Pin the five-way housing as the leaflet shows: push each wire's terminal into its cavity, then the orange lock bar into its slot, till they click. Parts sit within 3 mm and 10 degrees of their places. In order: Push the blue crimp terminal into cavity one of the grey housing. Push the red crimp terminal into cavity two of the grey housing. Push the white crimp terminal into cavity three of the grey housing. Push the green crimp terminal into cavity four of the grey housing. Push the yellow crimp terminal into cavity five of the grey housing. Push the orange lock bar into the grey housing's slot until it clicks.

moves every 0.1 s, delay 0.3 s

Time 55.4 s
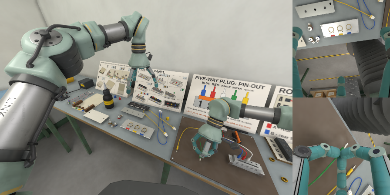C532 R567620313468586460406468506003t500489633i506504632m491506633e630552284 L497558368500600500600500491142t500582647i571459647m429459647e451514316

R533454495524465519500
R544465492524465519500
R553477490525465519500
R558488489525465519500
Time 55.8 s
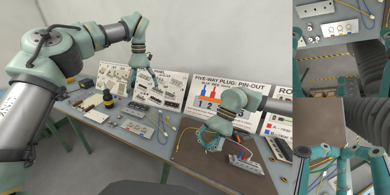C532 R570606314463588471419454463003t500489633i506504632m491506633e635547276 L497558368500600500600500491142t500582647i571459647m429459647e451514316

R560495488525465519500
R560498487525465519500
R560499487525465519500e510508470
R560501487525465519500
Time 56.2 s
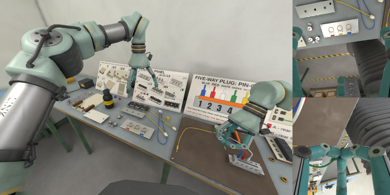C532 R586597312454586479451455425003t500489633i506503632m491506633e643547261 L497558368500600500600500491142t500582647i571459647m429459647e451514316

R558505488525465519500
R553516490525465519500
R545528493525464519500
R529537496525464519500
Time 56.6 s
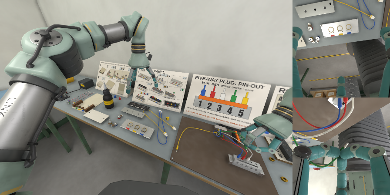C532 R605596309443580482492473404003t500489633i506503632m491506633e647551249 L497558368500600500600500491142t500582647i571459647m429459647e451514316

R513539500525465519500
R501533501522470516500t500505496i499500500m504494495
R497526502518477513500
R496515501512486508500
